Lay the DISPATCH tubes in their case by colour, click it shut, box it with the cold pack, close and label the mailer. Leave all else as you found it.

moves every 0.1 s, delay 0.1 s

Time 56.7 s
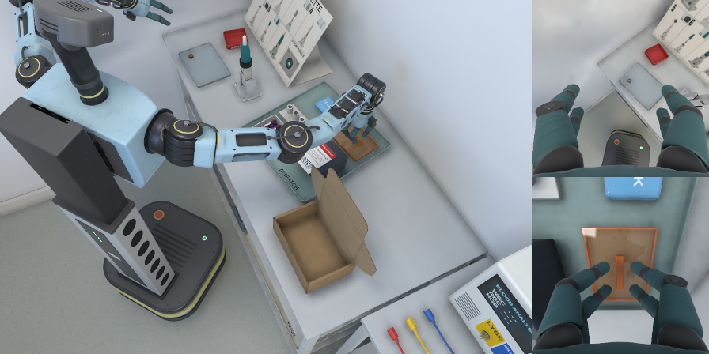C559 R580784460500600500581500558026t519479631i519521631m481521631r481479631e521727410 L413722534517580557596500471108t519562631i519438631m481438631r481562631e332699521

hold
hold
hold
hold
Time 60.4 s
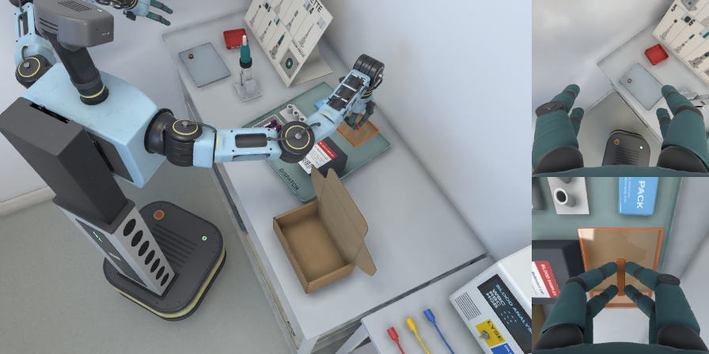C559 R572763461500600497581502558007t519489630i519513631m481512630r481489630e522720403 L413722534517580557596500471108t519562631i519438631m481438631r481562631e332699521

R430493504497500502500
R431506504497500502500
R435513503497500502500
R446514502
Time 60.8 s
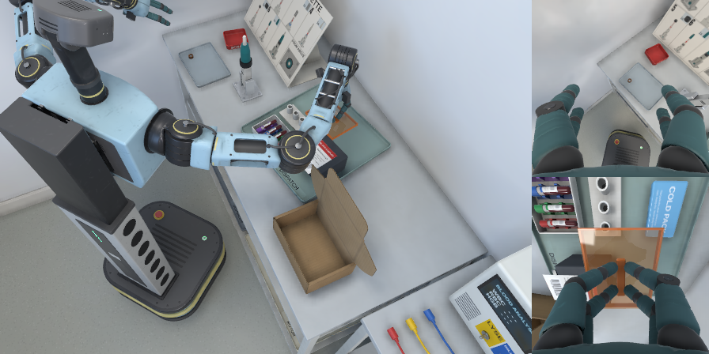C559 R551761462499600493581504558007t519490630i519513631m481512630r481489630e522721396 L413722534517580557596500471108t519562631i519438631m481438631r481562631e332699521

R460512501
R475507500
R487504500
hold
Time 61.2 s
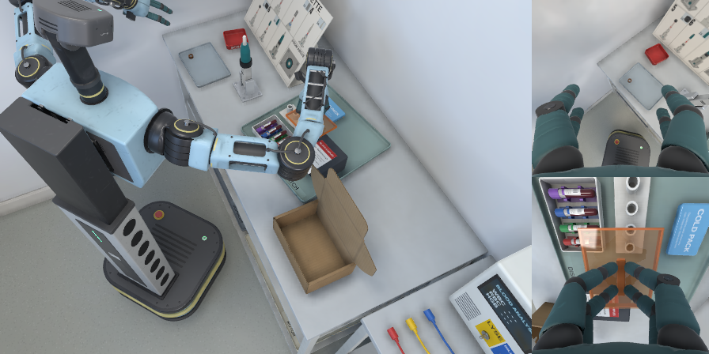C559 R539764463498600492581506558007t519490630i519513631m481512630r481489630e522721394 L413722534517580557596500471108t519562631i519438631m481438631r481562631e332699521

hold
hold
hold
R490500501
R479500502
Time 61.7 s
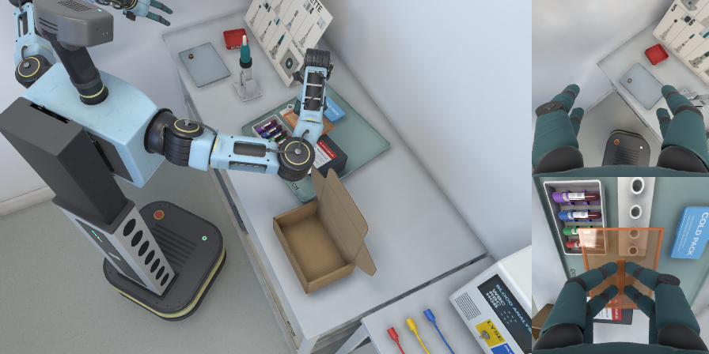C559 R539765463498600492581507558007t519490630i519513631m481512630r481489630e522722394 L413722534517580557596500471108t519562631i519438631m481438631r481562631e332699521

R462501504500500501500
R448503505
R438506506
R436511506e500504505
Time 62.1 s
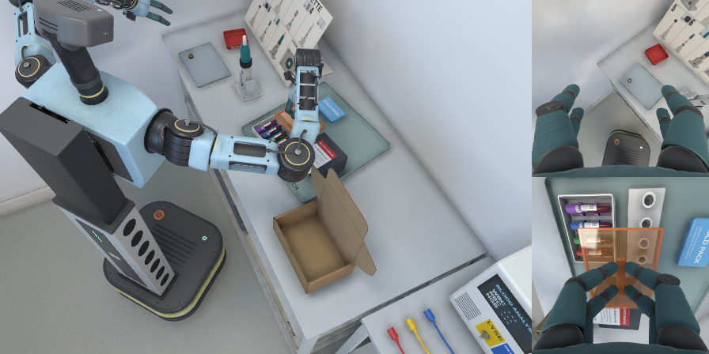C559 R528765464497600492581507558007t519490630i519513631m481512630r481489630e522722393 L413722534517580557596500471108t519562631i519438631m481438631r481562631e332699521

R449521504
R466530502500501501500
R482535500
R492533499
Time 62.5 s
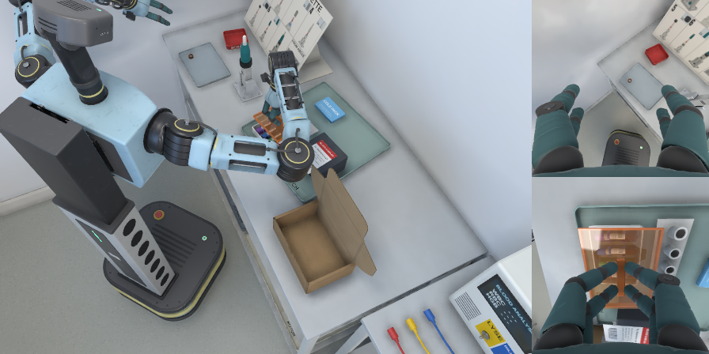C559 R512774466497600492582507557007t519490630i519513631m481512630r481489630e522724394 L412722534517580557596500471108t519562631i519438631m481438631r481562631e332699521

R496524497
R497514495
R497506493502500500500
R498502492503500499500
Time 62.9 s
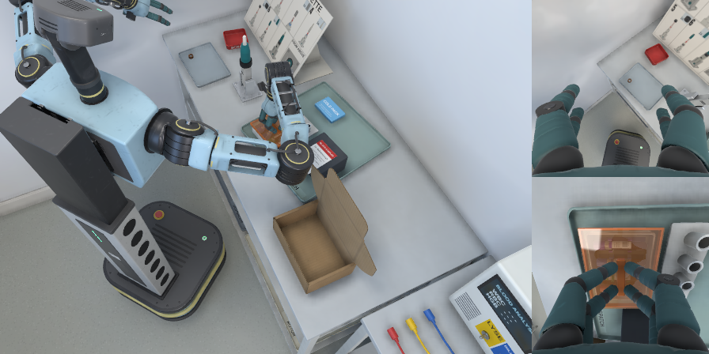C559 R511780465497600492582508557007t519490630i519513631m481512630r481489630e521726393 L413722534517580557596500471108t519562631i519438631m481438631r481562631e332699521

R498501493506500498500
R499502495507500498500
R499504497507500498500
R499505498
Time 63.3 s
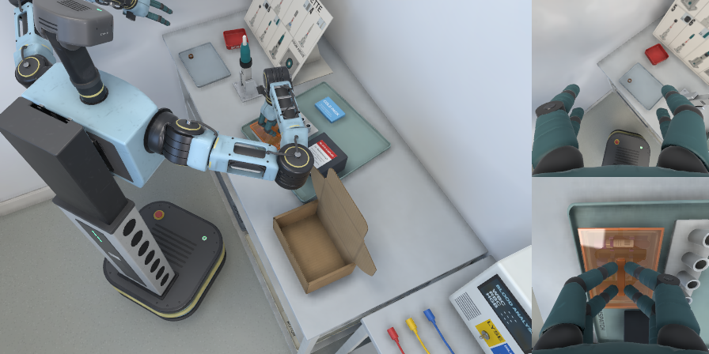C559 R511781464498600498582503557007t519490630i519513631m481513630r481489630e521723388 L413722534517580557596500471108t519562631i519438631m481438631r481562631e332699521

hold
R499502499
hold
R499500499
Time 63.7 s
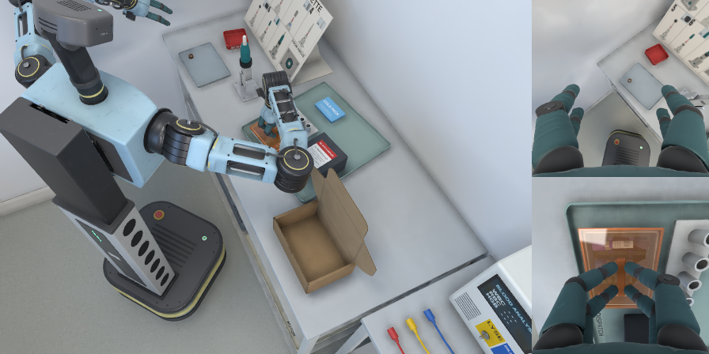C559 R511782463499600500582501557007t519490630i519513631m481513630r481489630e521723387 L413722534517580557596500471108t519562631i519438631m481438631r481562631e332699521

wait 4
R500500499
hold
hold
R500504499
R500507499
R500510499
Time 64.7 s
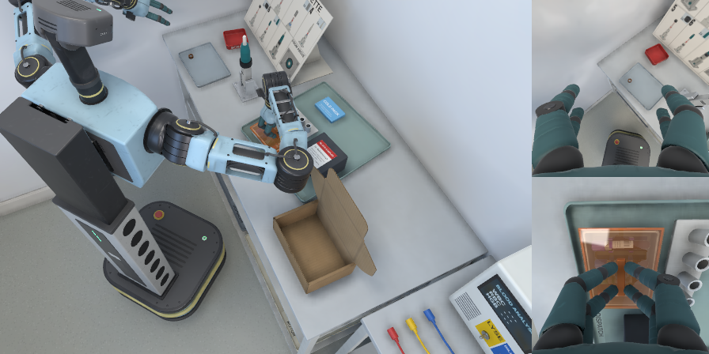C559 R511782463499600500582500557007t519489630i519513630m481512630r481489630e521723387 L412722534518580557596500471108t519562631i519438631m481438631r481562631e332699521

R500512499
R500512499
R500511499
hold
